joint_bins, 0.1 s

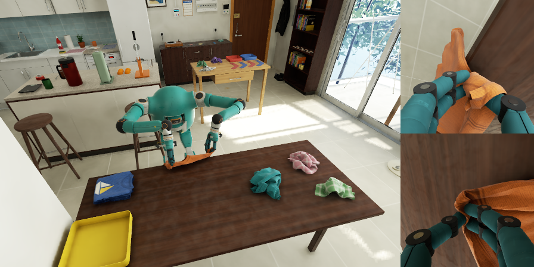R joints 119 50 -70 95 66 -87 -109, 643 -69 88, 50 -2 -87, -87 0 -50, 0, tips 0 -9 146, 12 4 147, -12 5 147. L joints 96 80 -54 112 -87 72 79, 547 193 45, 23 -30 -93, 91 41 9, 0, tips 0 8 147, 12 -5 148, -12 -5 148. Torso joints 312. Base. Camera 1598 -46 959, -81 14 -58, 20 98 -5

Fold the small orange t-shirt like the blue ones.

127 126 128 121 129 130 123 0 128 128 128 128 128 128 128 128 128 127 127 128 125 129 127 125 0 128 128 128 128 128 128 128 128 128 128 128 128 128
